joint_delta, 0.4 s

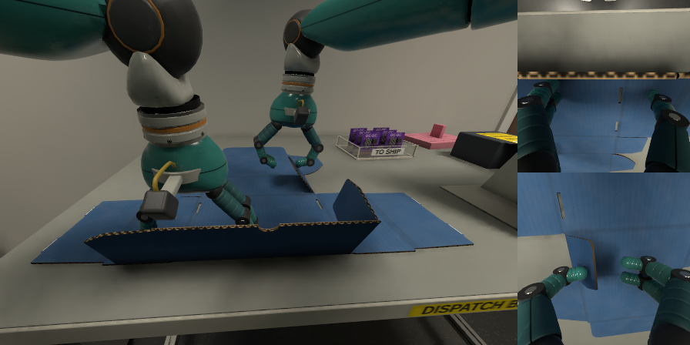R joints 91 25 -74 48 92 -82 -53, 593 -56 896, -2 9 -100, -6 99 9, 42, tips 0 -30 129, 12 29 130, -12 29 130. L joints 84 46 -79 111 75 -80 -6, 412 79 868, 11 -1 -99, 0 100 -1, 126, tips 0 73 145, 12 -71 146, -12 -70 147. Torso joints 478. Base. Head 0 25. Camera 199 0 1065, 91 0 -42, 0 -100 0

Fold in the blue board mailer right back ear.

R493469498471490515500501t500500501i500500500m500500500 L495495491495490502501485t500490503i500514504m500500500 T499 B500500500 E500500
